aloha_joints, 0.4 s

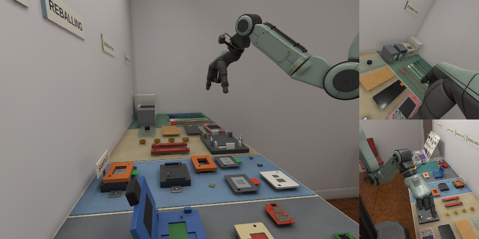R joints 54 15 116 -14 -91 22, 391 -471 205, 9 -6 -99, 18 -98 7, 81, tips 20 -13 147, 20 121 150, 8 53 95, -13 48 82. Torso joints 749. Base. Camera 723 299 234, -21 -96 -20, -98 22 -2
[0.938, 0.255, 2.029, -0.237, -1.595, 0.385, 0.70, 0.020, -0.013, 0.147, 0.020, 0.121, 0.150, 0.008, 0.053, 0.095, -0.013, 0.048, 0.082, 0.749, 0.000, 0.000, 0.000]

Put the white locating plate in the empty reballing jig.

[0.947, 0.251, 2.039, -0.228, -1.597, 0.379, 0.70, 0.019, -0.013, 0.148, 0.020, 0.125, 0.148, 0.008, 0.053, 0.089, -0.013, 0.048, 0.081, 0.749, -0.011, 0.000, 0.000]
